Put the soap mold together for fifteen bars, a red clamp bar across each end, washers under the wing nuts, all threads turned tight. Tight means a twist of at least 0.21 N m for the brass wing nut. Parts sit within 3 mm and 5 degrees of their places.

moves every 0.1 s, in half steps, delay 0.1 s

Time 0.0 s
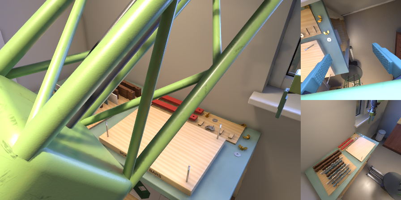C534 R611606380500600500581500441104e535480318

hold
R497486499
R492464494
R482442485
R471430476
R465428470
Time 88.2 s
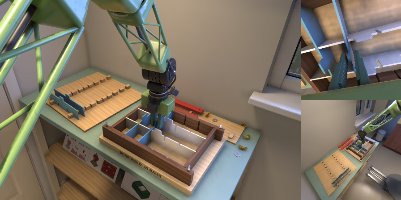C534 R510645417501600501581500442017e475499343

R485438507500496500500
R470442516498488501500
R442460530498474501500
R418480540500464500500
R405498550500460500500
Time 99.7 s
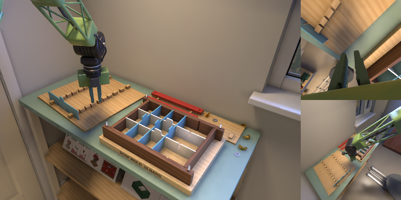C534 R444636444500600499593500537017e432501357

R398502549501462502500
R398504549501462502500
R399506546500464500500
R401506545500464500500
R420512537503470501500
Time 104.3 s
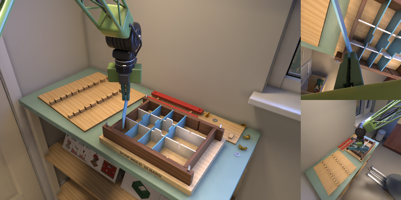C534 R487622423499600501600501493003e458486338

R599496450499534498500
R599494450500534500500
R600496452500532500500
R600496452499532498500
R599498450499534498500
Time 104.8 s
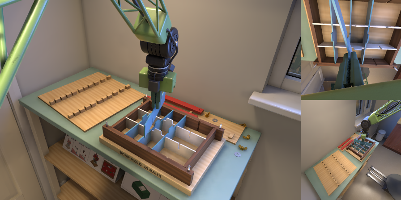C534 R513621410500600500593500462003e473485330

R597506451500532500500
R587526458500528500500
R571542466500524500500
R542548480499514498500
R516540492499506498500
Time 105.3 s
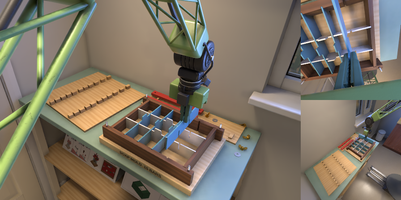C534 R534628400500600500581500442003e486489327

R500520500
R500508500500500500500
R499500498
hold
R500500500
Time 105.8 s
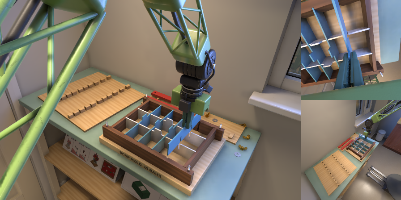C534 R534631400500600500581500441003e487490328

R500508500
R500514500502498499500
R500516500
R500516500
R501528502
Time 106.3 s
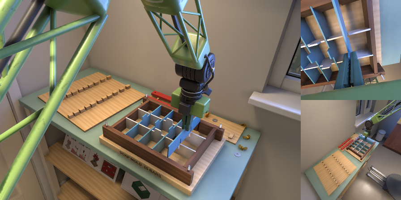C534 R534634400501600501581500442003e488492329

R500540500
R500546500
R500546500
R500534500
R500518500
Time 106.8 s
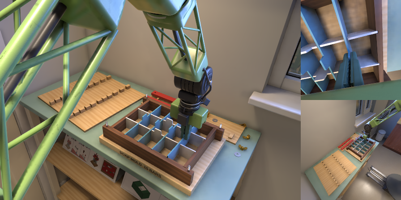C534 R534645400501600501581500442003e491498333

R500506500
R500504500
hold
hold
R500504500500500500511
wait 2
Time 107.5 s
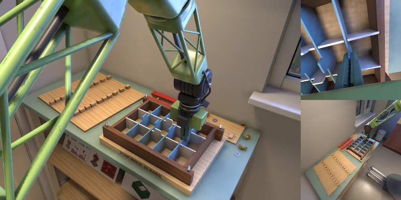C534 R534646400501600501581500442009e491498334

hold
R500486500
R500462500
R499444504500496500500
R497438516500490500500
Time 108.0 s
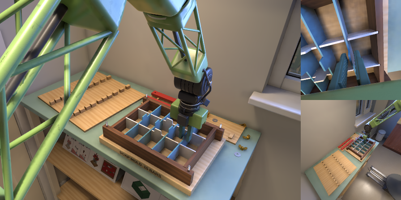C534 R534641400501600501582500442017e489494331

R496450539500476500527
R492472564500458500500
R491494581498446501500
R490508585498442501500
R490512585500442500500
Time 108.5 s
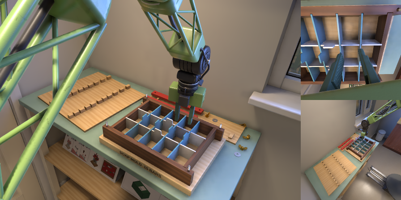C534 R532633414500600500596500473044e486499338

R488512586500442500500
R488512586500442500500
R490512585502440499500
R490512585502440499500
R490510585500442500500
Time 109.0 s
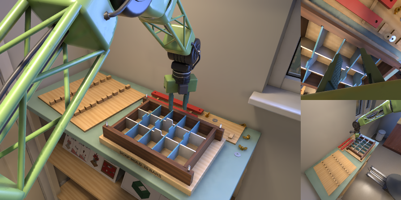C534 R529636437500600500596500527044e484514351

R488514586500442500500
R488516586500442500500
R491522581500446500500
R491536575500450500500
R493544555502462499500
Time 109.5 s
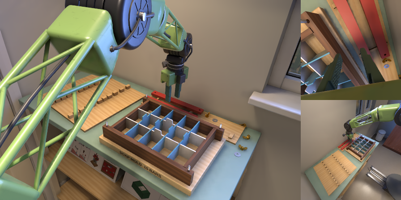C534 R527640460500600499570501572044e483534365

R497542530502478499500
R499528511
hold
hold
hold
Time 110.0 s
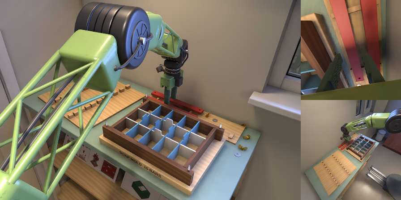C534 R526648466500600499558500581044e483541368

hold
hold
R500518500
R501534502501498502500
R501544502
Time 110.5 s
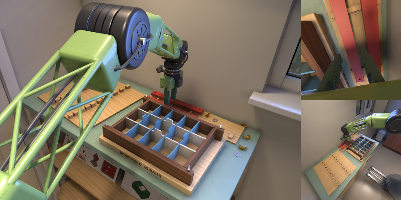C534 R526651466500600500558500581044e483543369

R502540499
R499532498
R500522500
R500508500
hold
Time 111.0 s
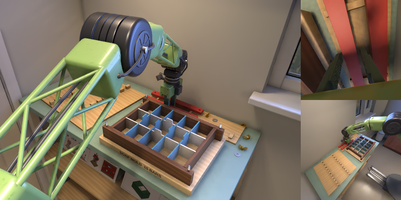C534 R526659466499600500558501582044e484547370

R500500500500500500460
R500500500500500500460
R500500500500500500460
R500500500500500500468
hold
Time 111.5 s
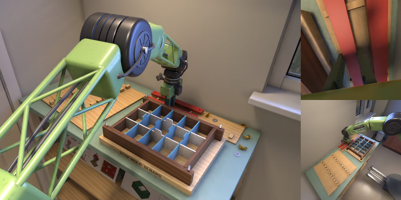C534 R526659466499600500558501582029e484547370

hold
hold
hold
R500474500
R497446499
R492416494502492499500
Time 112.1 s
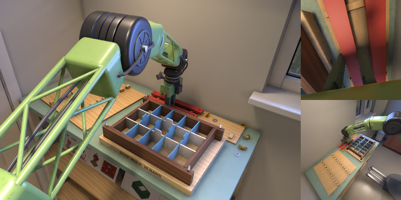C534 R526653466499600500558500581029e483543369

R481406487500480500500
R465408478500464500500
R450422470500450500500
R444446464498444501500
R443464462498442501500
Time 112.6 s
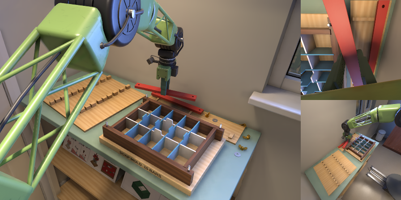C534 R516632459500600500526500597029e476523361

R443480462498442501500
R441484463500442500500
R441490463500442500500
R443494462500440500500
R443496462498440501500
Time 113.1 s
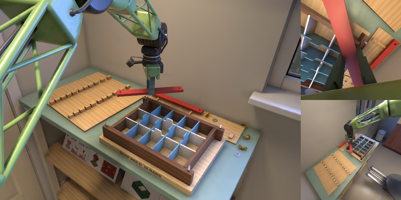C534 R501629449500600500471500596029e466508355

R441494463498442501500
R442496464498442501500
R444498464501442502500
R449510466501448502500
R457520472500456500500
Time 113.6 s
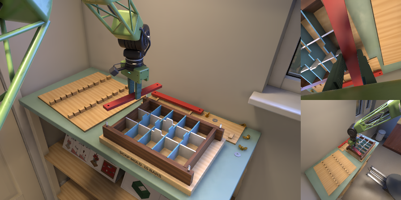C534 R485629439500600500427500568029e458499350

R475530483498474501500
R489532493498490501500
R498522501
hold
hold
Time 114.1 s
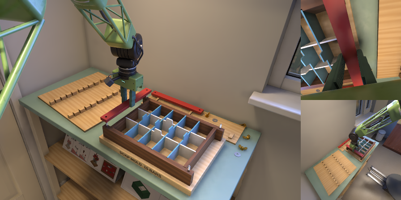C534 R482635437500600499419500558029e456500351

hold
R501506497502500499500
R501512497
R502514499502500499500
R500516500
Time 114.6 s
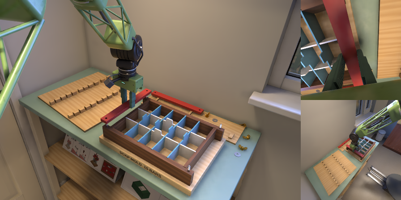C534 R482637437500600500419500558029e457500351

R499520498
R499526498
R500524500
R500516500
R500506500
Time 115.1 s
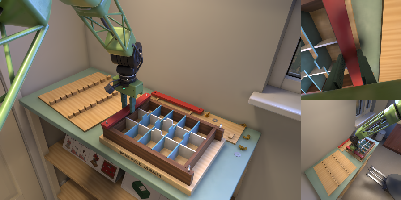C534 R482642437500600500419500558029e457503353

hold
hold
R500500500
R500500500500500500510
R500500500500500500509
hold
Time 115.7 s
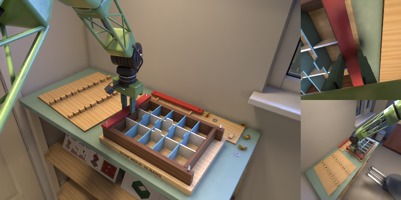C534 R482642437500600500419500558038e457503353

hold
R500498500
R500478500
R503456501500502500506
R514450510502512499500
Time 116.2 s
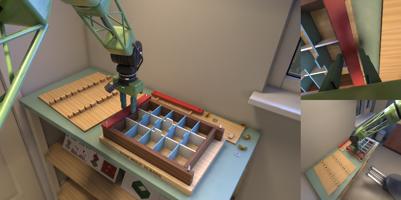C534 R482637437500600500419500559038e457501352

R530460522504526499500
R548480537504540499500
R559496544506550498500
R563510551506556498500
R563514549506556498500
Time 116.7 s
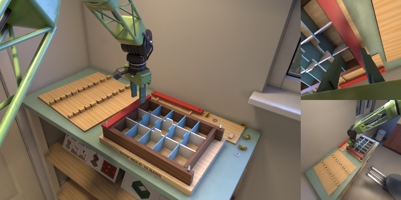C534 R495633447502600504447498585044e463505354

R564516548508556497500
R566518548508556497500
R564514548508556499500
R563516549509556501500
R564516548509556501500
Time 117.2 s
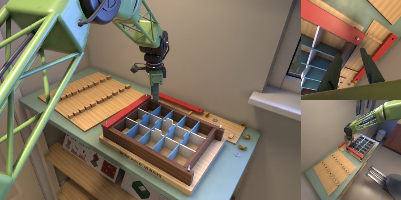C534 R512637460505600508496492600044e472519360

R564516548509556501500
R563516551511554501500
R563516549511554501500
R559522546509552501500
R552530542509544501500
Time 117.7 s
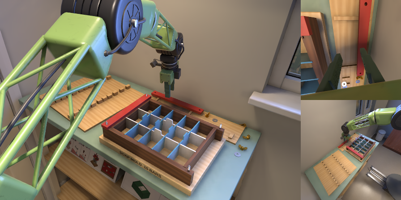C534 R529641472509599512545485588044e481536366

R535534530507528502500
R520530516504514501500
R509518508502506499500
hold
hold
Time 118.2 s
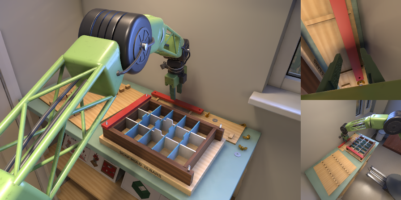C534 R534647477510598514558483580044e484544369

hold
hold
R485508511
R473518521502498499500
R477534520
R496540512
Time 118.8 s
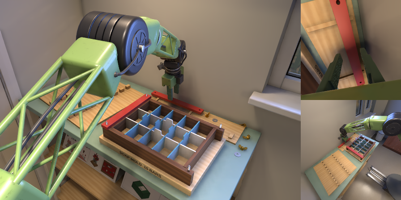C534 R530651480510598515557482580044e481547372

R504538507
R504532505
R501516502
hold
R500498500
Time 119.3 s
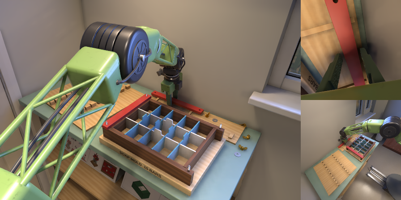C534 R531658481510598515557482580044e482552373

R500498500500500500460
R500500500500500500460
R500500500500500500460
R500500500500500500466
hold
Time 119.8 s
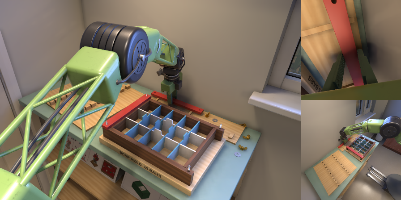C534 R531658481510598515557482580030e482552373

hold
hold
hold
R499476496
R495448491500502500500
R494418477500506500500
